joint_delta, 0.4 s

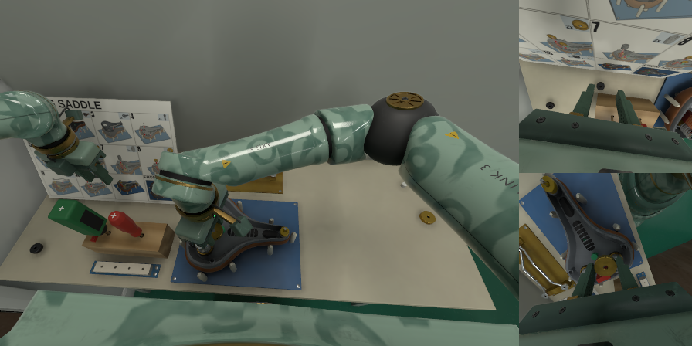R joints 82 -9 -102 97 -134 99 1, 284 114 143, 0 -1 -100, -97 24 0, 38. L joints 99 75 -119 104 107 -77 -134, 403 430 135, 0 -1 -100, -9 -100 1, 39. Torso joints 378. Base. Camera 123 5 615, 56 4 -83, 6 -100 0

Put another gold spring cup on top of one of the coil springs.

R484441497444497496517492 B500500500
